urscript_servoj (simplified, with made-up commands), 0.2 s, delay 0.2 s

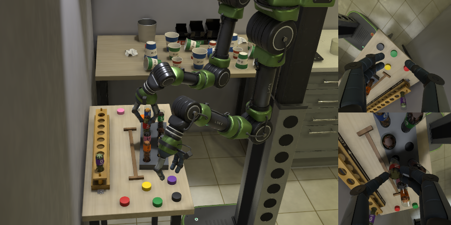R joints -36 2 113 -30 -88 -135, 455 -18 1027, -1 0 -100, -96 27 1, 22, tips 0 -20 144, 12 19 146, -12 18 146. L joints 20 -8 131 -12 -86 -165, 412 365 1070, -1 -1 -100, 78 62 -1, 44, tips 0 31 145, 12 -30 147, -12 -30 147. Torso joints 771. Base. Camera 591 1386 1984, -14 -83 -54, -99 13 4
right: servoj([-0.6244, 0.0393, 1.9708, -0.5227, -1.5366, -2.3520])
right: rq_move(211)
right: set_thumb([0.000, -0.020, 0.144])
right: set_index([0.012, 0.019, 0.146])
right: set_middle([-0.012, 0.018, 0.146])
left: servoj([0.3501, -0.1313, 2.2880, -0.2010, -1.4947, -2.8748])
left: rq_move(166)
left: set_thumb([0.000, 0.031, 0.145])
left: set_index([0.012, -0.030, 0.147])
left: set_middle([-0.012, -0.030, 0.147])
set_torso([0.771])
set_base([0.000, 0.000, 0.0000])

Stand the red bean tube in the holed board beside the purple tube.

right: servoj([-0.6286, 0.2804, 1.7406, -0.5097, -1.5367, -2.3808])
right: rq_move(241)
right: set_thumb([0.000, -0.011, 0.141])
right: set_index([0.012, 0.011, 0.144])
right: set_middle([-0.012, 0.010, 0.143])
left: set_index([0.012, -0.030, 0.146])
set_base([0.000, 0.000, -0.0003])
